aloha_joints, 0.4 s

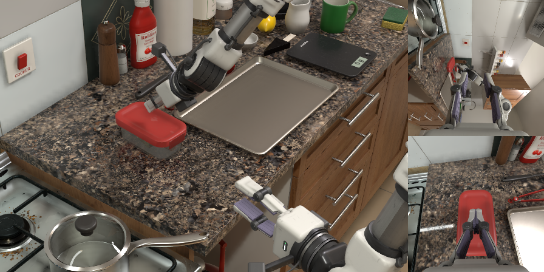R joints 118 10 82 -95 -32 -54, 720 -445 113, 45 -55 -71, -78 -63 0, 0. L joints 127 3 108 116 -81 106, 632 76 279, 50 -87 2, 0 2 100, 34. Torso joints 761. Camera 850 836 971, -16 -79 -59, -98 18 2
[2.215, 0.056, 1.888, 2.023, -1.413, 1.851, 0.35, 2.052, 0.171, 1.431, -1.659, -0.562, -0.950, 0.00, 0.761]

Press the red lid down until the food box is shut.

[2.217, 0.056, 1.892, 2.024, -1.414, 1.848, 0.35, 2.120, 0.203, 1.514, -1.712, -0.572, -0.925, 0.42, 0.761]
